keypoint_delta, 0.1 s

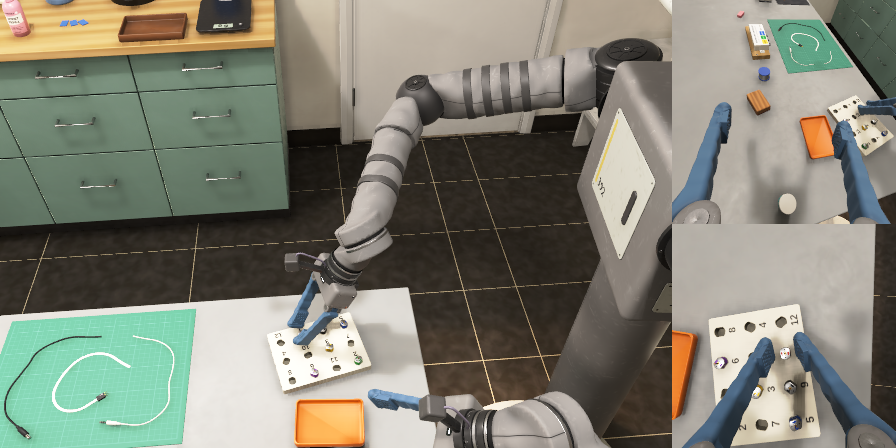R -87 990 703, -48 86 -15, -30 0 95, 25. L 26 805 386, -79 57 24, 29 0 96, 124. Camera 1028, -1 71 71, 100 2 0

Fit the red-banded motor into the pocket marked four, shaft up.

R500503500500499500500499499 L500500500
